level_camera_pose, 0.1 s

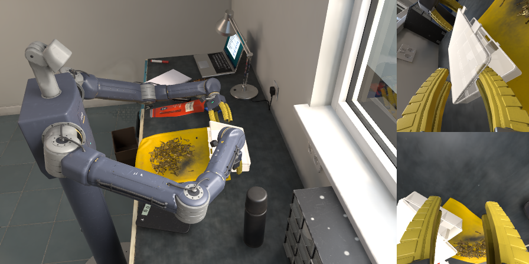R 66 1075 1025, -5 99 14, -83 4 -56, 78. L 66 1051 1359, 22 37 -90, -72 69 11, 50. Camera 2006, -3 63 78, 100 6 0
R516769506495599514417504444078 L516763590522537410428569511050

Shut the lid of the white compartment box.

R518770508495599516410503456077 L515766592521539410430570514048
